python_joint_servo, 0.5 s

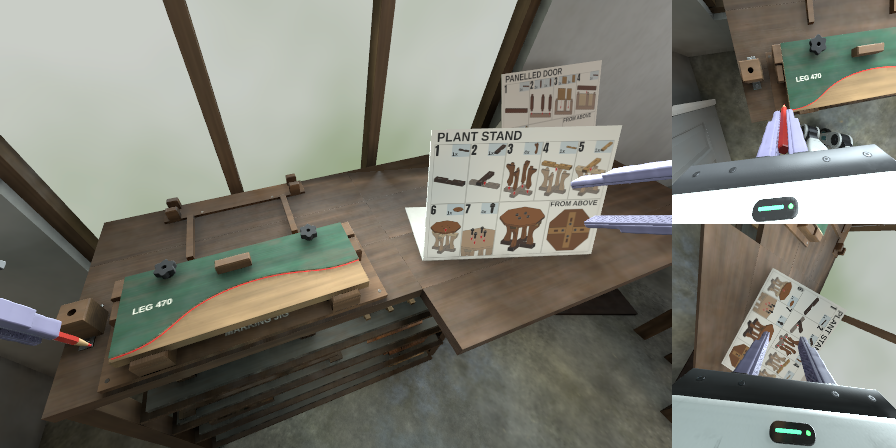R joints 16 63 11 122 73 -80 83, 501 -345 271, 68 26 -68, 53 47 71, 55. L joints 63 118 -65 136 -81 72 44, 266 427 173, 16 -6 -98, 41 -90 12, 11. Torso joints 376. Base. Head 6 46. Camera 149 7 546, 69 7 -72, 10 -100 0
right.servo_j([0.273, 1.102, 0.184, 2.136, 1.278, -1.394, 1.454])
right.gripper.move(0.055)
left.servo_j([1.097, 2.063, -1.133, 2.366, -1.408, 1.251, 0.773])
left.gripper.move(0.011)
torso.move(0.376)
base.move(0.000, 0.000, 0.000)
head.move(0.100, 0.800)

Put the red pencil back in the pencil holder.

right.servo_j([0.270, 1.101, 0.187, 2.136, 1.278, -1.394, 1.453])
left.servo_j([0.984, 1.715, -0.946, 1.855, -1.477, 1.578, 0.607])
left.gripper.move(0.000)
head.move(0.097, 0.800)
